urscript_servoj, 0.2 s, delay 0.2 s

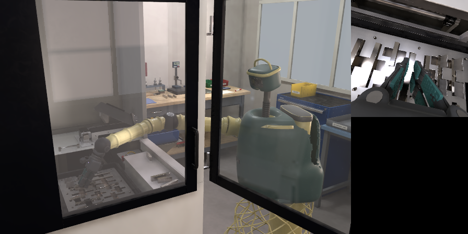R joints 99 4 74 47 93 58 27, 1084 95 117, 48 15 -86, 30 -95 0, 14. Torso joints 543. Base. Camera 750 1699 961, -10 -95 -29, -99 11 -1
servoj([1.7219, 0.0776, 1.2994, 0.8195, 1.6274, 1.0077, 0.4793])
rq_move(224)
set_torso([0.543])
set_base([0.000, 0.000, 0.0000])

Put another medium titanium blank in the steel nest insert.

servoj([1.6837, 0.0496, 1.3278, 0.7279, 1.6542, 0.9859, 0.3330])
rq_move(254)
set_base([0.000, 0.000, -0.0001])
